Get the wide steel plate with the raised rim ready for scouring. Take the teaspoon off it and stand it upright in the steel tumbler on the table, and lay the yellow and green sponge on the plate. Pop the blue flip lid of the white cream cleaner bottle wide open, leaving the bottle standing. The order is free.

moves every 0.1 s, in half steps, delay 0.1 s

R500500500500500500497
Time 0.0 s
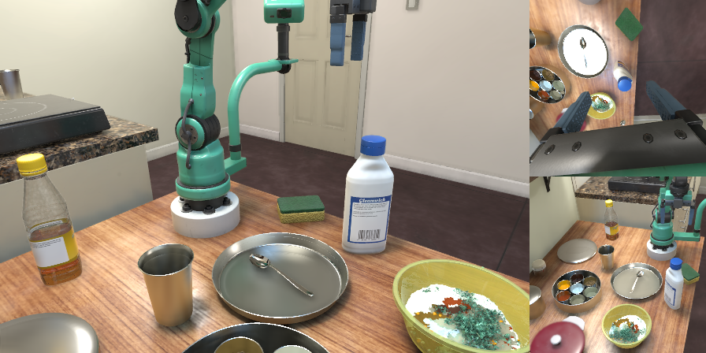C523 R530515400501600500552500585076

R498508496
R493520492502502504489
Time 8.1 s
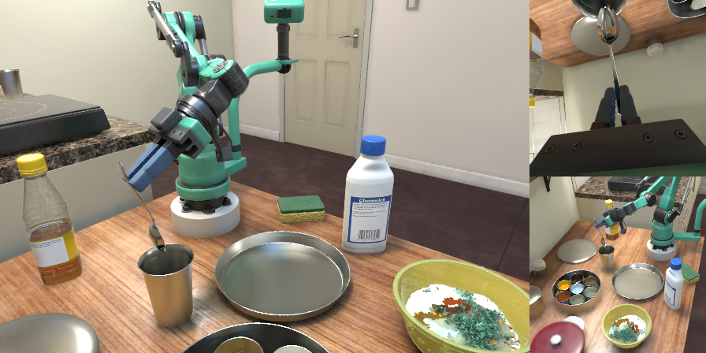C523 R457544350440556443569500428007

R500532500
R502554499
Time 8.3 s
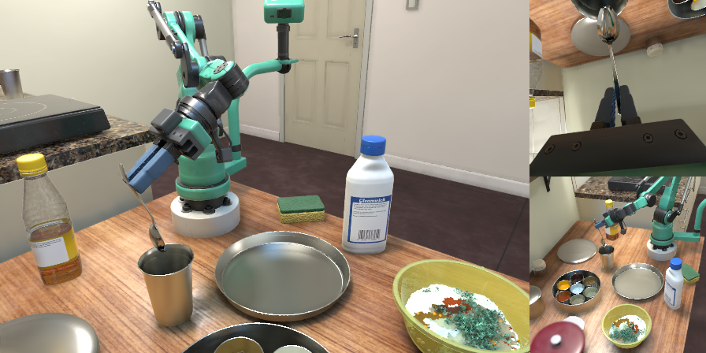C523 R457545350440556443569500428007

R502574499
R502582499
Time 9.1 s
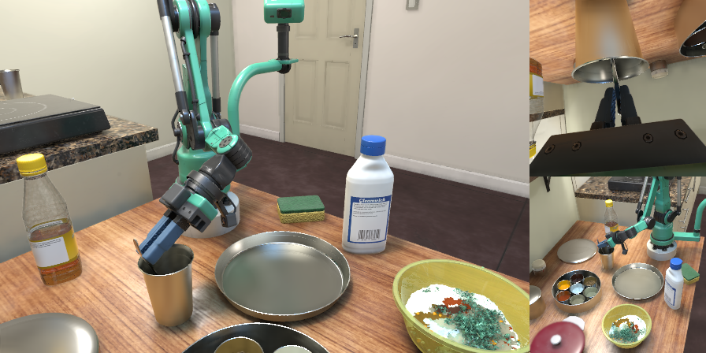C523 R457570350440556442569500428007

hold
hold
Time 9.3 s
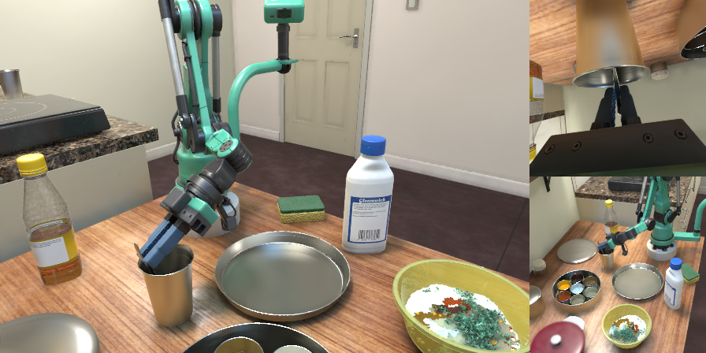C523 R457571350440555442569500428007

hold
hold
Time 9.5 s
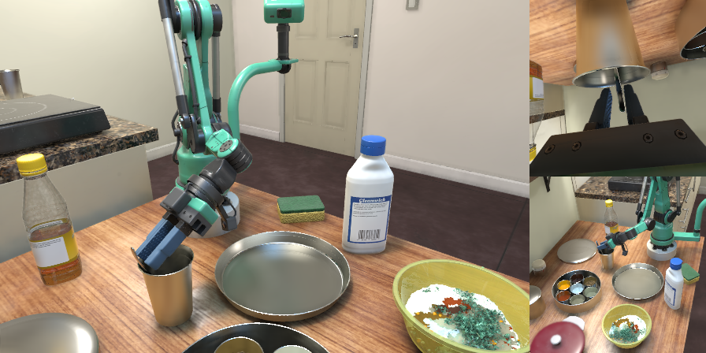C523 R457571350440555442569500428017

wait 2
R504488503
R511476508500500500503
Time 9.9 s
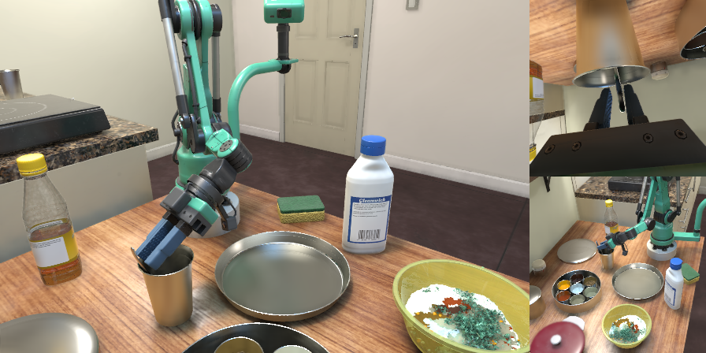C523 R457571350440555442569500428017

R524460519501502497500
R539446531501506493509
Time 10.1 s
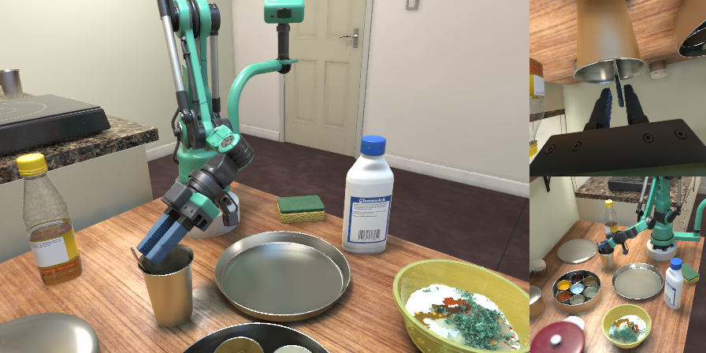C523 R459568351440556443569500428017

R556446545501512488500
R571454555502516483516
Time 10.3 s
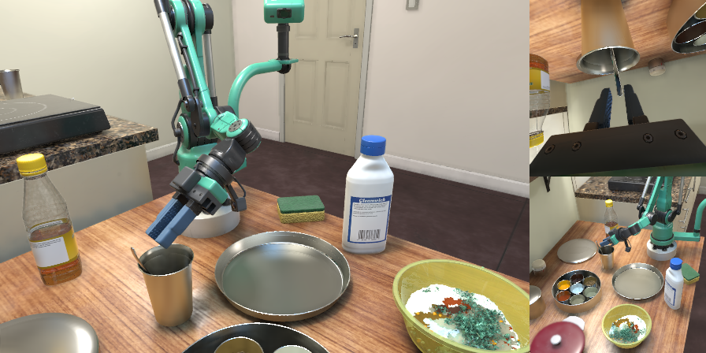C523 R464561355440558445567498426023

R578460560503518480500
R583460564502518478507
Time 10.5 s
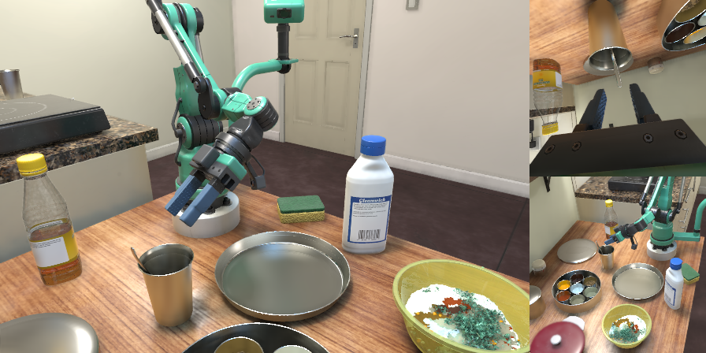C523 R472557361441562449562495422033

R585462565502520478500
R587464564502520478508
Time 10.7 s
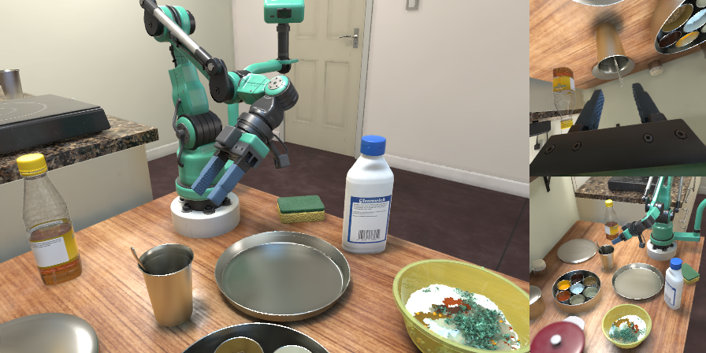C523 R480553368443567453556490418040

R589462563502520478500
R586464563502520478507
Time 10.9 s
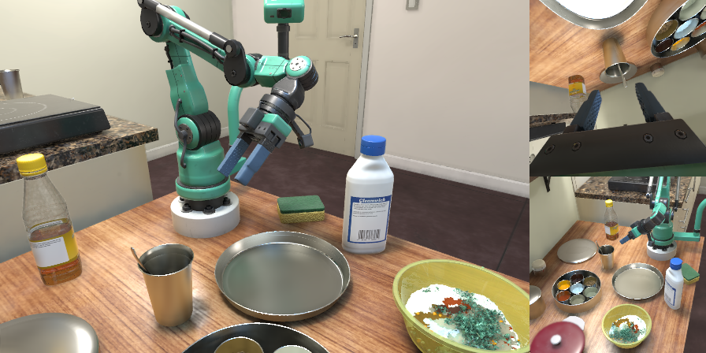C523 R489549375445572457549487414048

R586464563502522478500
R590466561502520478504
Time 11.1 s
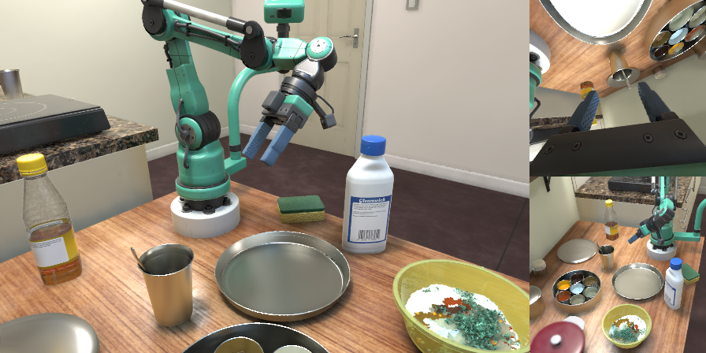C523 R498545382448576462542484411055

R593472554502520478500
R598480547504520478500
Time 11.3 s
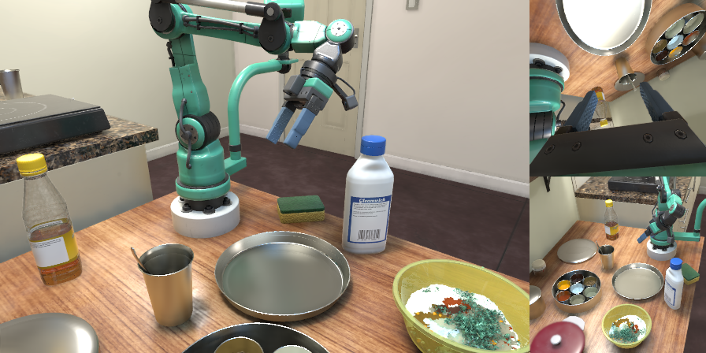C523 R507541388451580466534482408059

R608490535503520476500
R614498525503520476500
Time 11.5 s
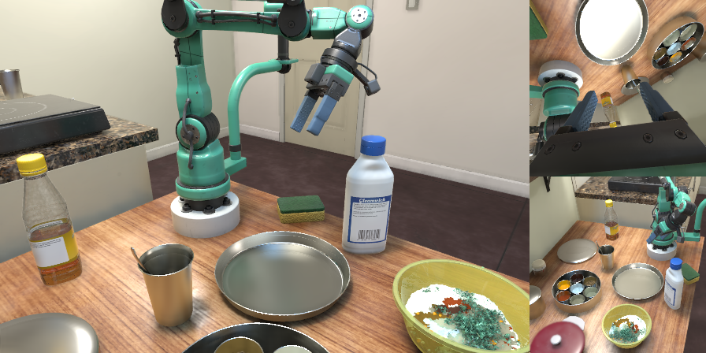C523 R517539393455584470526480405059

R613504521502520478500
R608506519503518480500
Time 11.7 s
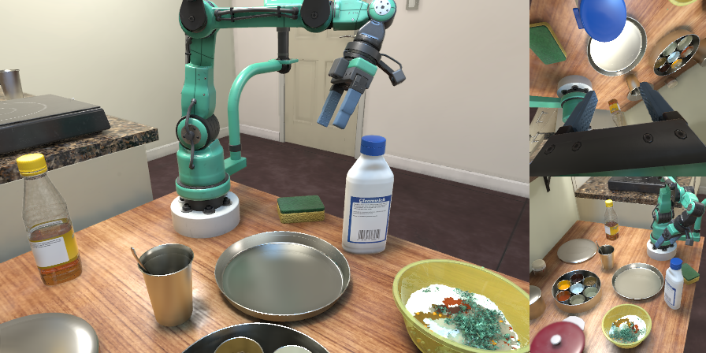C523 R529538395460588474517479404059

R582506513502514483500
R557506508501510488500
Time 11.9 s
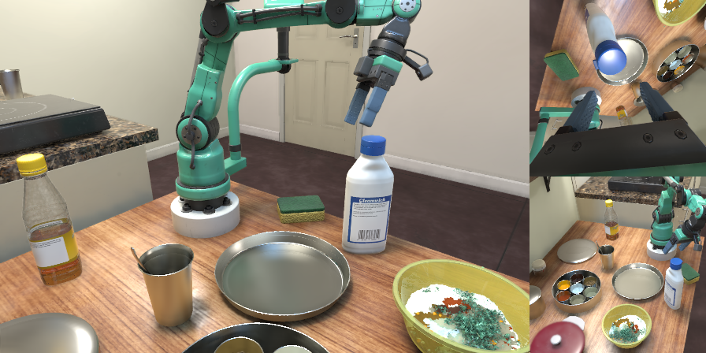C523 R539538397464590477510479403059

R529504503
hold
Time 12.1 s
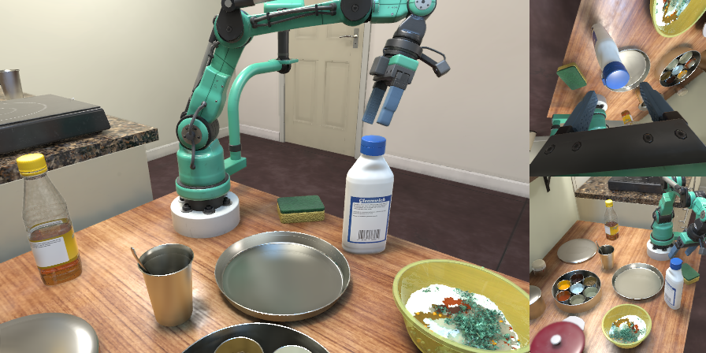C523 R544539398466592478507479402059

R502502499
hold
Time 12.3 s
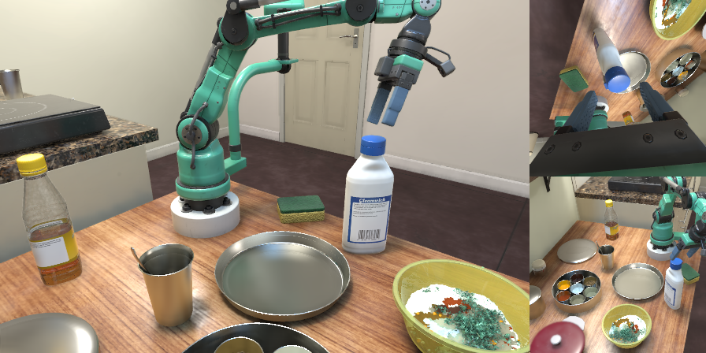C523 R544539398467592478506479402059

R502502499
R498510496500502500500
R493520495
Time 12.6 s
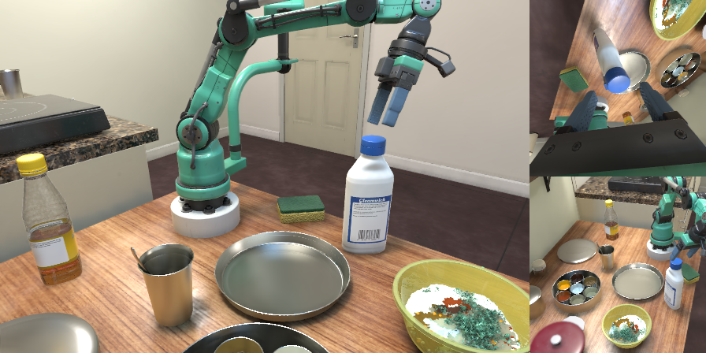C523 R544539398467592478506479402059

R487530493500504500500
R487534493
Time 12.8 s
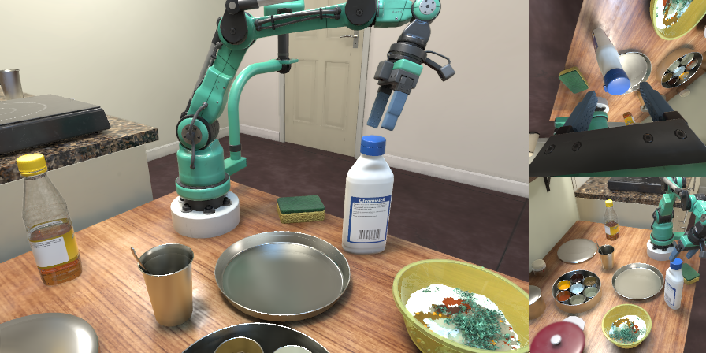C523 R543542397466592479505479402059

R490528494
R493518495
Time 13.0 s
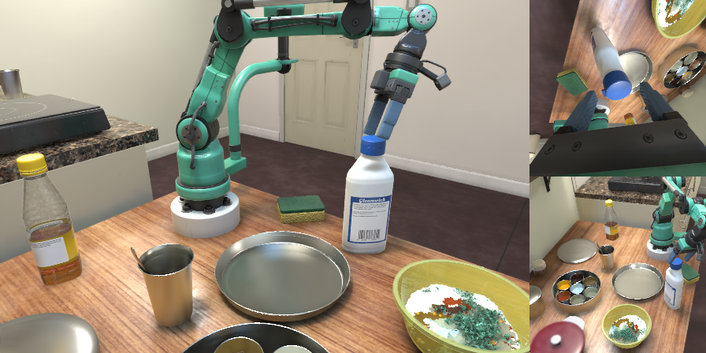C523 R542546397466592479504479402059

R496508497
hold
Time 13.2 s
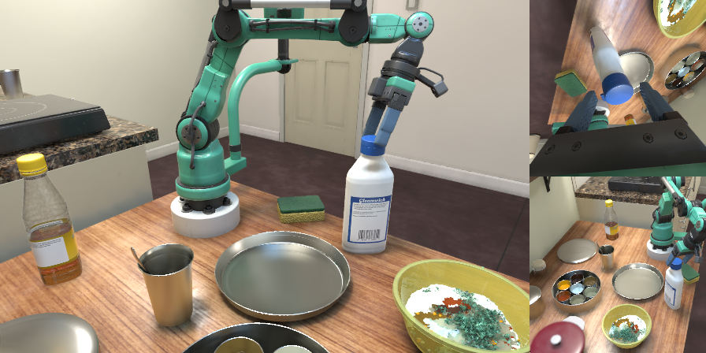C523 R541547396466592479504479402059

hold
R500500500500500500460
R500500500500500500460
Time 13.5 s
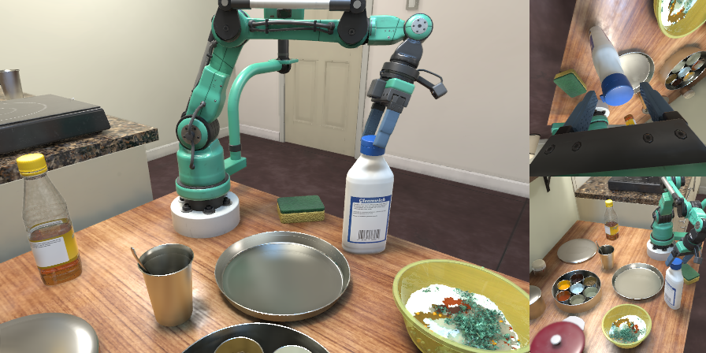C523 R541547396466592479504479402059

R500500500500500500460
R500500500500500500460
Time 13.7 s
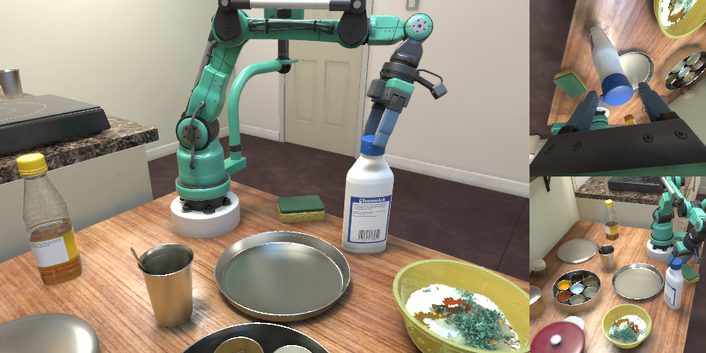C523 R541547396466592479504479402043

R500500500502500499490
R500502500504500498490
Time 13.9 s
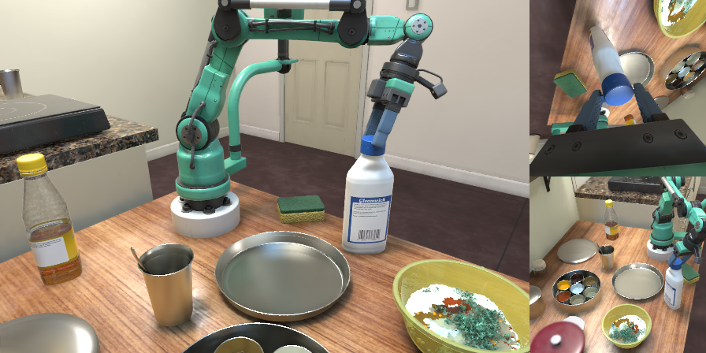C523 R541547396466592479504479402043

R500502500506500499490
R501502502512500501500
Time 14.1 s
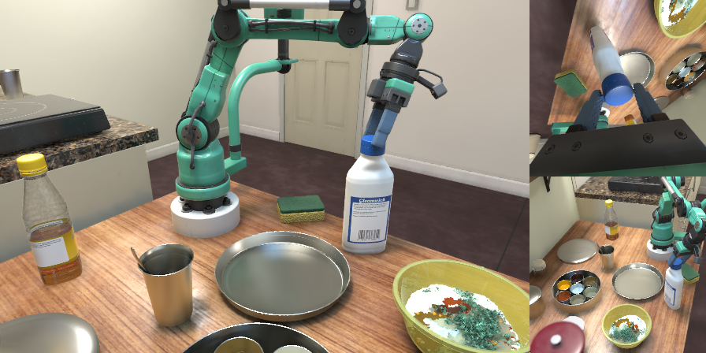C523 R541547396466592480504480402043

R501502502518500499500
R500500500522500499500
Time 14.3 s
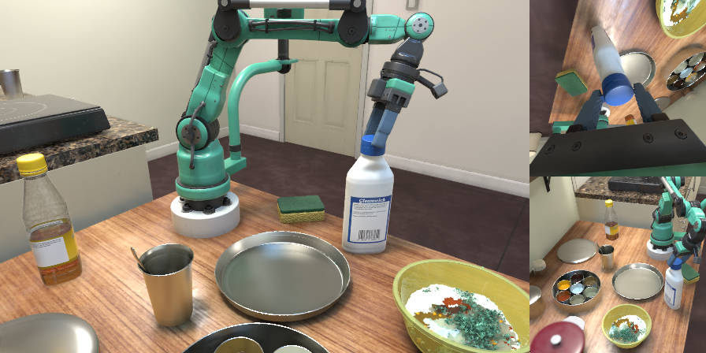C523 R541547396466592482504483402043

R500498500527500499500
R500496500530502500500
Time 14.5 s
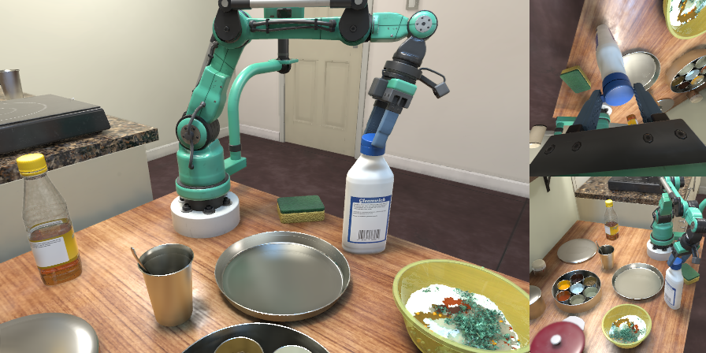C523 R541546396466594491504492400043

R500496500530502500500
R500496500518500499500
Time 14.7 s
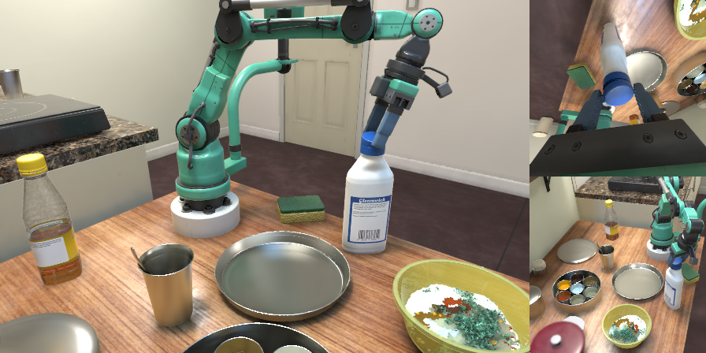C523 R541546396465594502504503400043

hold
hold
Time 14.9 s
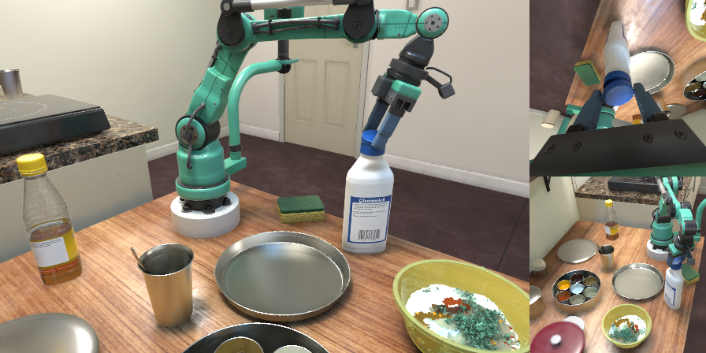C523 R541546396465594507504509400043

R500500500500500500511
hold
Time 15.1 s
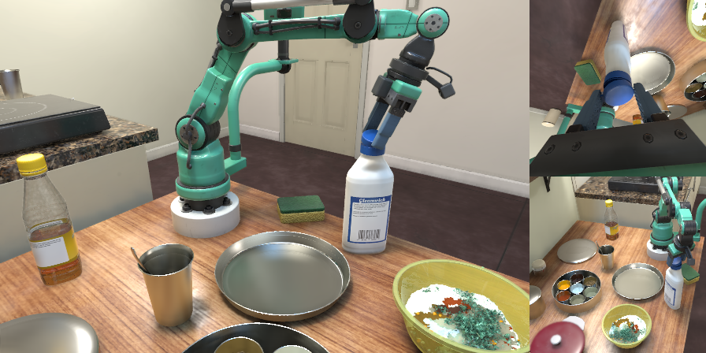C523 R541546396465594507504509400043

hold
hold
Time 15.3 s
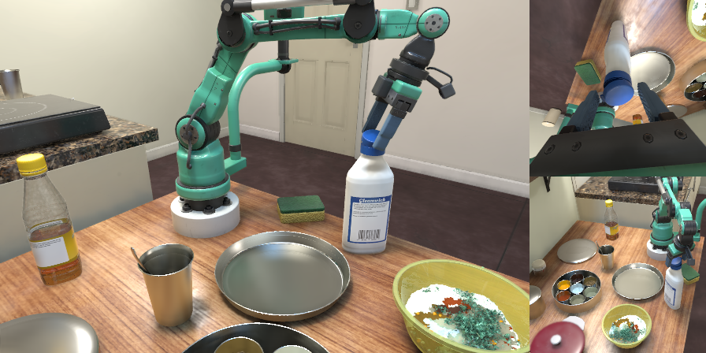C523 R541546396465594507504509400054

hold
R499506498
R501512497
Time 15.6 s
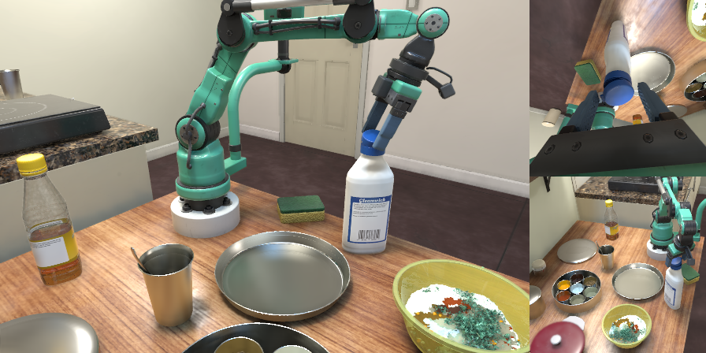C523 R541546396465594507504509400054

R501514497
R498512496
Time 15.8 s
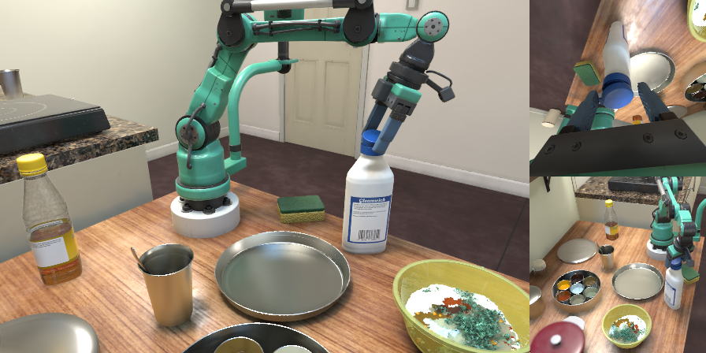C523 R541547396465594507504509400054

R499504494
R500496491
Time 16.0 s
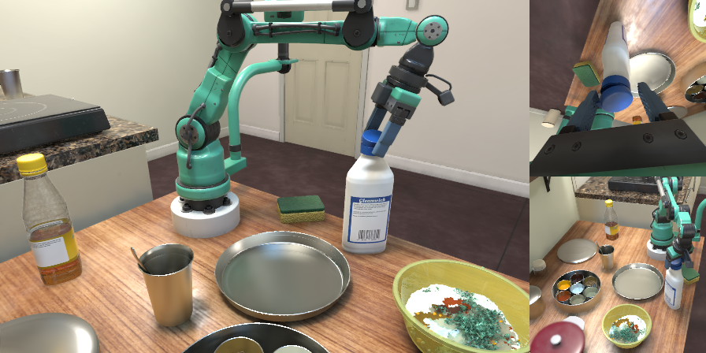C523 R541548395465594507504509400054

R500488491
R500482491
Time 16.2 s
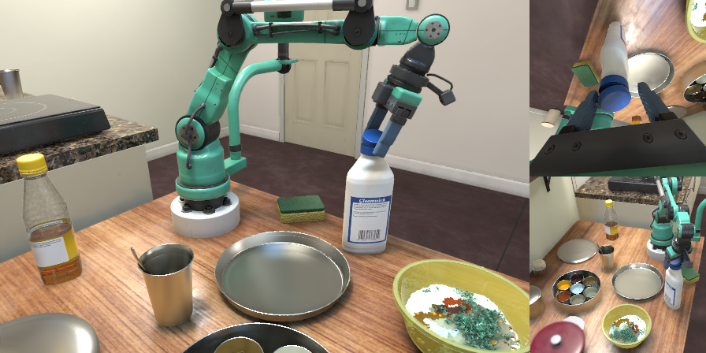C523 R541547394465594507504509400054

R501476488
R500472484
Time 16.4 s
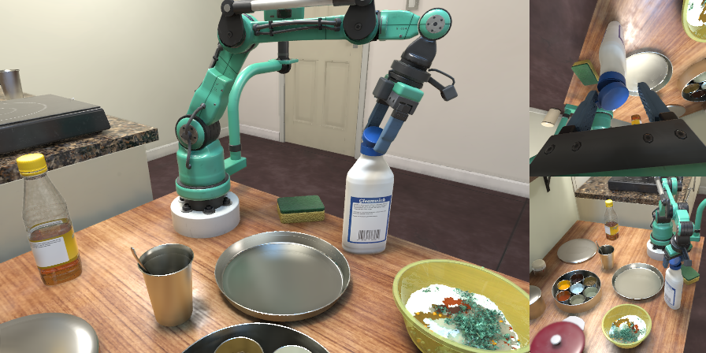C523 R541545393465594507504509400054

R502470478
R502472474
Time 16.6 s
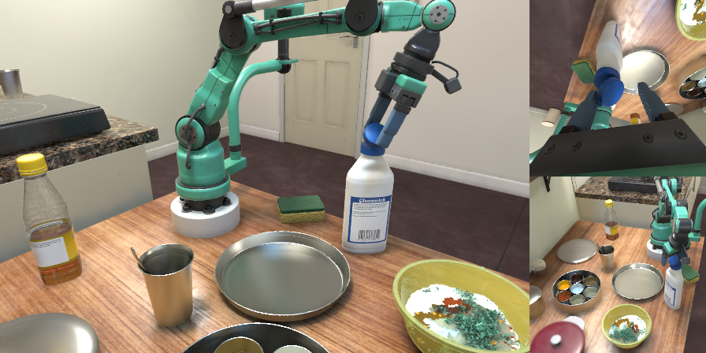C523 R541541391465594507504509400054

R501478468
R500486462
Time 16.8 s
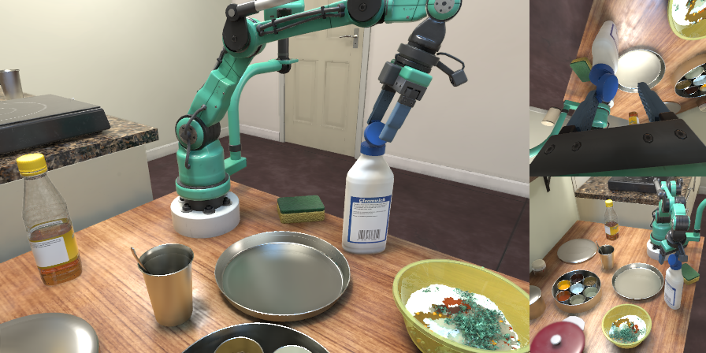C523 R541539388465594507504509400054

R501498461
R501508461
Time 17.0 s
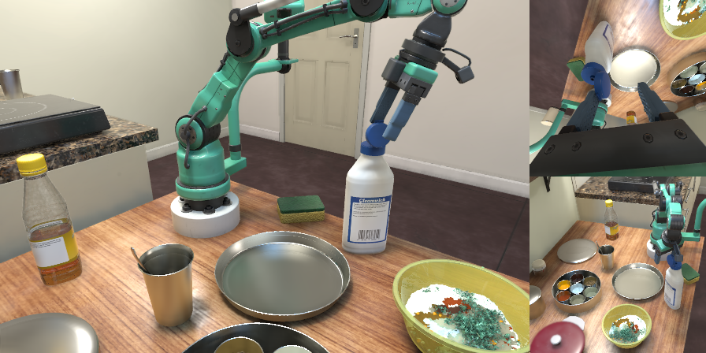C523 R541538383465594507504509400054

R501516468
R502520474
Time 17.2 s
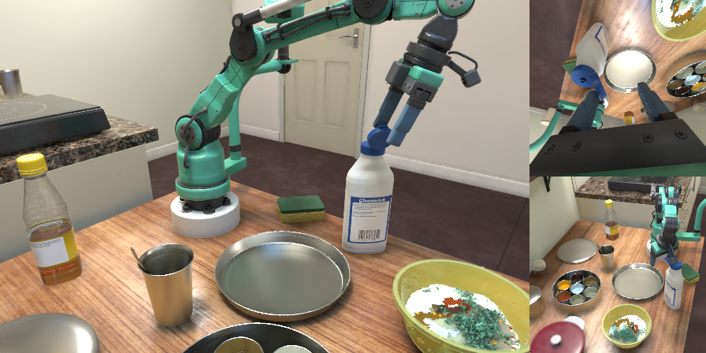C523 R542540380465594507504509400054

R501514486
R500506496
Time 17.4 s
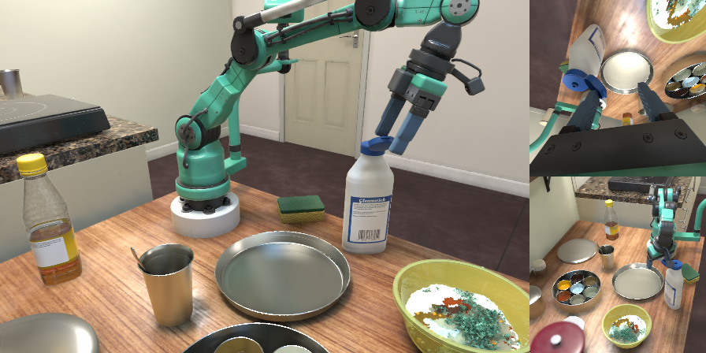C523 R542542378465594507504509400054

hold
R500500500
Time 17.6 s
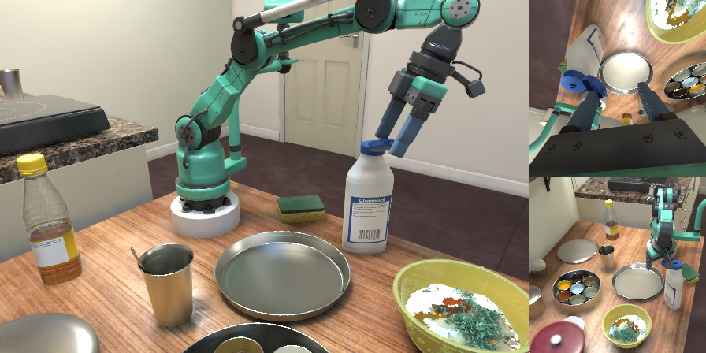C523 R542542378465594507504509400054

R500498500
R502490499
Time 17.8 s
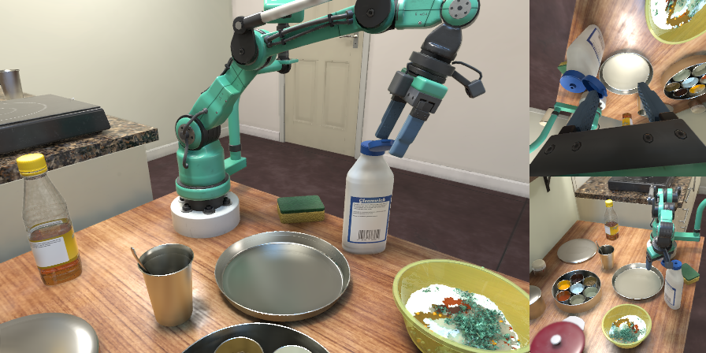C523 R542542378465594507504509400054

R501482502
R492474511502500499500
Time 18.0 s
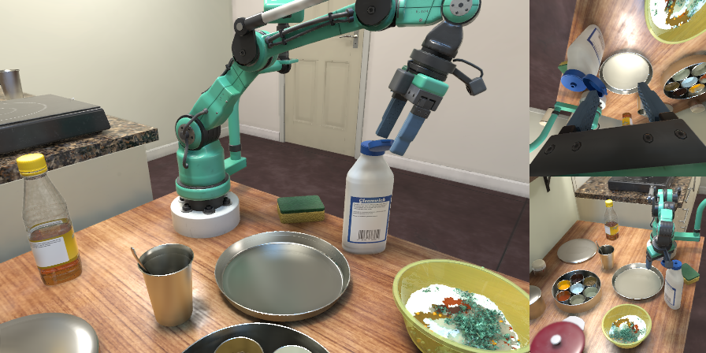C523 R542540378465594507504509400054

R481470524503500496506
R463476541502500495500
